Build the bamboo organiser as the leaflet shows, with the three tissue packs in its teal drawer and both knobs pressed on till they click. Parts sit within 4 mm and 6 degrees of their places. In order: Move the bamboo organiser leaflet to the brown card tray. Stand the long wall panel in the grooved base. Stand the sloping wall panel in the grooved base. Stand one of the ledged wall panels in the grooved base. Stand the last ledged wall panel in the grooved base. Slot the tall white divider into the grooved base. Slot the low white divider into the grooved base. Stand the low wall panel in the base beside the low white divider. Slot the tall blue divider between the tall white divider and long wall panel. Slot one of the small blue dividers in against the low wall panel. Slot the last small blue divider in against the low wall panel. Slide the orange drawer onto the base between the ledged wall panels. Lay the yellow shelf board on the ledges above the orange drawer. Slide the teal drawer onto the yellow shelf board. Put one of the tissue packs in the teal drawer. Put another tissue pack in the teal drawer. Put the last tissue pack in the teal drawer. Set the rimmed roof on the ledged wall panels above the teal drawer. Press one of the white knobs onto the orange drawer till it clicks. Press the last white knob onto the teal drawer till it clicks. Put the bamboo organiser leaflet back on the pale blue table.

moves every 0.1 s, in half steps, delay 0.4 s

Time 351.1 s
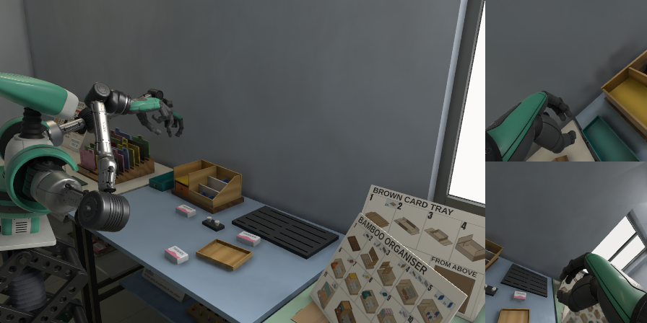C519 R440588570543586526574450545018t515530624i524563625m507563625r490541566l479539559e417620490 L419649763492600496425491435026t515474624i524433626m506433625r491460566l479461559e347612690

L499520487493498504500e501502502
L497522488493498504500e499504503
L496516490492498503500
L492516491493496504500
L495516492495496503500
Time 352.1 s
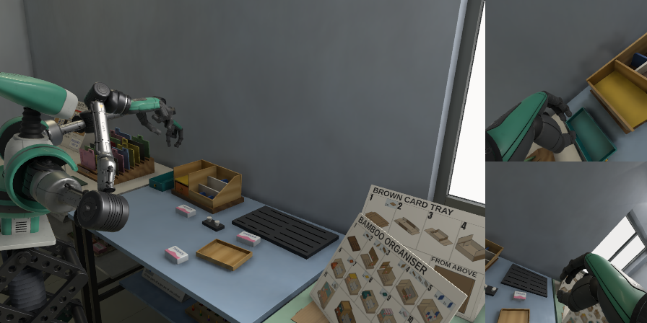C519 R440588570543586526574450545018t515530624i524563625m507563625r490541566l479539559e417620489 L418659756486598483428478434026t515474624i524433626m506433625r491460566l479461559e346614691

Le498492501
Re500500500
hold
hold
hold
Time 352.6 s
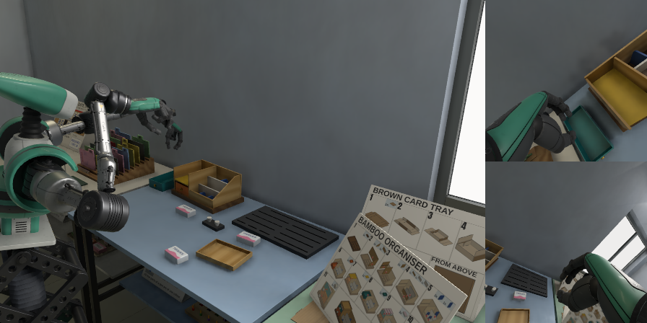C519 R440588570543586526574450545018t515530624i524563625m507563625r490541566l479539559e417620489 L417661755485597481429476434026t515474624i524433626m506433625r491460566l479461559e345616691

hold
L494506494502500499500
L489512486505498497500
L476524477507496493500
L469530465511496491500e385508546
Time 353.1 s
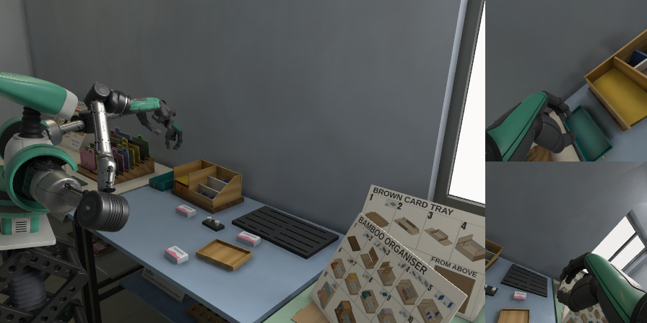C519 R440588570543586526574450545018t515530624i524563625m507563625r490541566l479539559e417620489 L417661755485597481429476434026t515474624i524433626m506433625r491460566l479461559e345615692

L463538457514496489500
L458548444516494485500
L451558434522492482500
L444566426523492481500
L442566423524492478500
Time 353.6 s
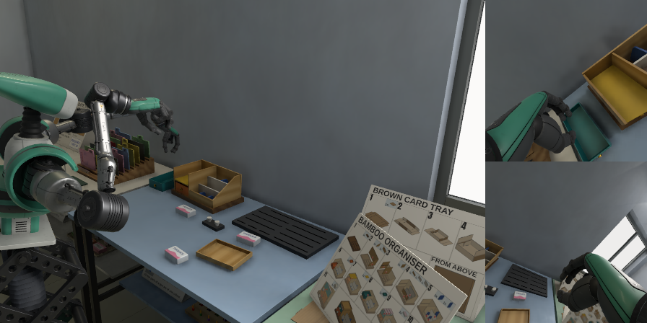C519 R440588570543586526574450545018t515530624i524563625m507563625r490541566l479539559e417620489 L414665751489599487430483431026t515474624i524433626m506433625r491460566l479461559e327617701

L445568424522492479500
L450566428522492479500
L459558443518494484500
L470548460514496489500
L483534477
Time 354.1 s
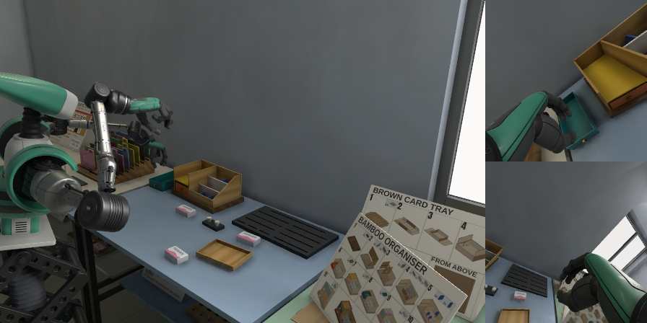C519 R440588570543586526574450545018t515530624i524563625m507563625r490541566l479539559e417620490 L402679737505600507434508426026t515474624i524433626m506433625r491460566l479461559e299621704

L494524490503498498500
L499510498
L500504500500500500500
hold
hold
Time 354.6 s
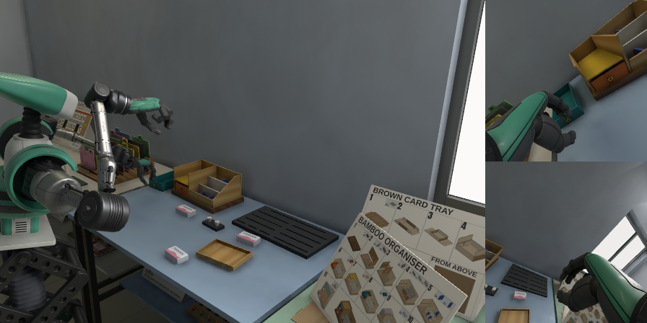C519 R440588570543586526574450545018t515530624i524563625m507563625r490541566l479539559e417620490 L393693724517596521439527425026t515474624i524433626m506433625r491460566l479461559e289626703

hold
L505496511
L510494527
L517492546
L521492555e519492504
L519496557
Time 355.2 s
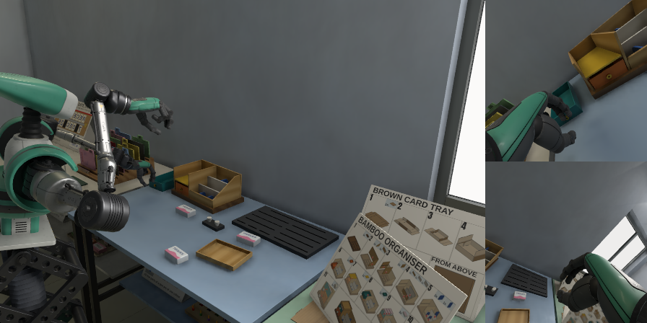C519 R440588570543586526574450545018t515530624i524563625m507563625r490541566l479539559e417620490 L393694724517596522440528425026t515474624i524433626m506433625r491460566l479461559e289626703

L516500549
L510508531
L504508514
L502506503
hold
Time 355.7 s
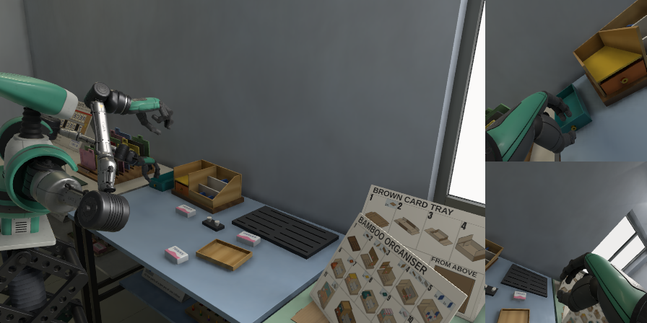C519 R440588570543586526574450545018t515530624i524563625m507563625r490541566l479539559e417620490 L397693733517596521440527425026t515474624i524433626m506433625r491460566l479461559e292625703

hold
hold
hold
L497510502
L494522506502502499500
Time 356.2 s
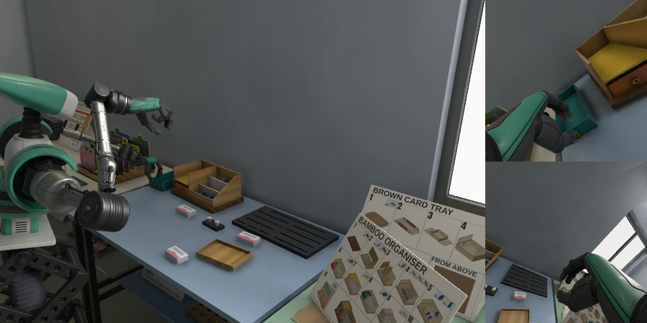C519 R440588570543586526574450545018t515530624i524563625m507563625r490541566l479539559e417620490 L399694739517596522440527425026t515474624i524433626m506433625r491460566l479461559e295626704

L494536509503502498500
L494542509502502496500
L496536505
L498524501
hold
hold
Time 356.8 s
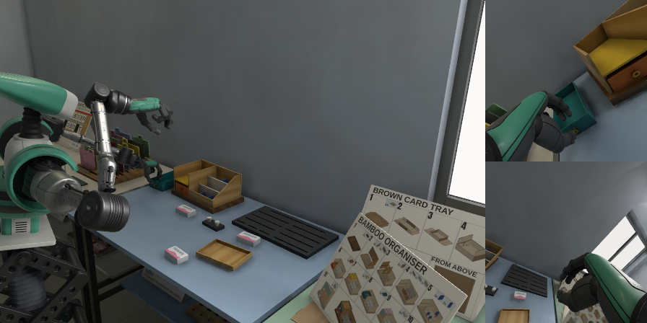C519 R440588570543586526574450545018t515530624i524563625m507563625r490541566l479539559e417620490 L398700740518596523439529426026t515474624i524433626m506433625r491460566l479461559e295627704

L500500500
hold
L500500500
Lt500496500i500505500m500504500
hold
Lt500496500i500506500m500504500
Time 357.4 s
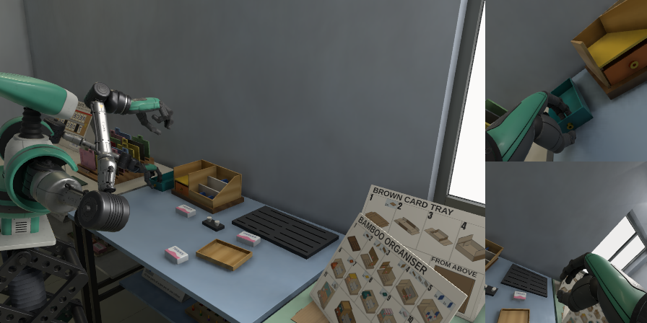C519 R440588570543586526574450545018t515530624i524563625m507563625r490541566l479539559e417620490 L398704741519596523439530426026t515474624i524433626m506433625r491460566l479461559e296629703

Lt500497500i500506500m500505500
Lt500497500i500506500
Lt500497500i500506499m500505500
Lt500496500i500506499m500505500
Lt500496500i500505500m500505500
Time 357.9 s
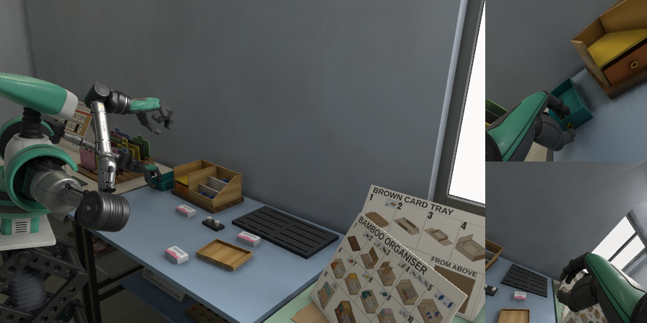C519 R440588570543586526574450545018t515530624i524563625m507563625r490541566l479539559e417620490 L398704741519596523439530426017t515470624i524439626m506437625r491460566l479461559e296629703

Lt500501500i500499500m500505500
Lm500505500
Lt500495499i499504499m500501499
Lt501486496i498508498m500503497r499500498l500500498
Lt502480493i498511496m500506495r500500497
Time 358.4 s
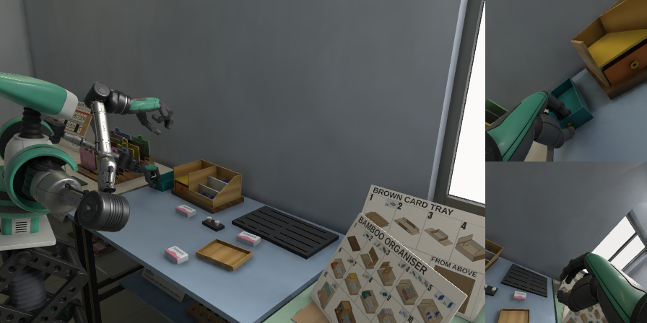C519 R440588570543586526574450545018t515530624i524563625m507563625r490541566l479539559e417620490 L398704741519596523439530426006t515466624i524446626m506445625r491460566l479461559e296629703

Lm499508496r500500497l501500497
Lm499508496r500500497
Li497510496r500500497l501499498
L500496500r500500497l500500498
L500492500r500500497l500500498
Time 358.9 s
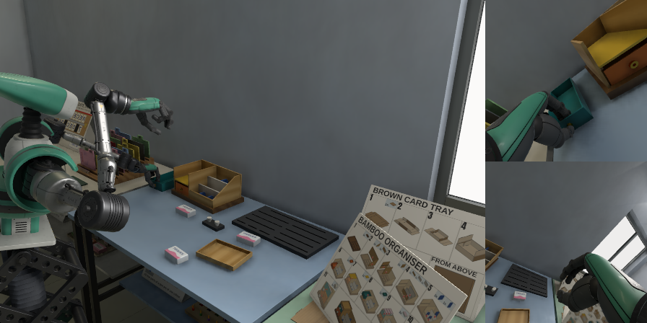C519 R440588570543586526574450545018t515530624i524563625m507563625r490541566l479539559e417620490 L397704741519596523439529426003t515464624i524447626m507446625r490460563l479461557e296629703

L500482500
L500474500r500499498l500499498
L500462500
L500448500
L500432500t502484495i497511496r499499498l500499499
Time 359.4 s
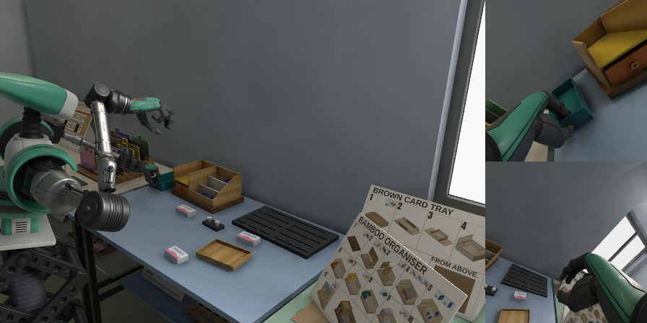C519 R440588570543586526574450545018t515530624i524563625m507563625r490541566l479539559e417620490 L397703741519596523439529426003t515464624i524447626m506446625r491460559l479460554e296629703

L502420499
L501408497
L501404494r500498499l500499499e485474498
L502408485e487474499
L502418470
